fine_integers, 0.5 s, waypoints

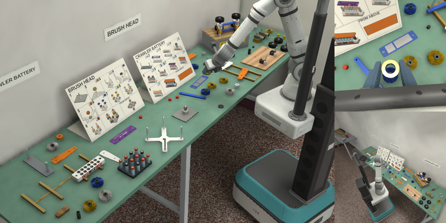R 426 301 140, 63 -6 -78, -9 -100 0, 34. Base. Camera -1015 1604 1239, 66 -48 -58, -58 -81 0
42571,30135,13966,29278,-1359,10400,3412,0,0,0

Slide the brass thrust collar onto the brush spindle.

28121,44183,13659,29933,1228,10504,2834,0,0,0
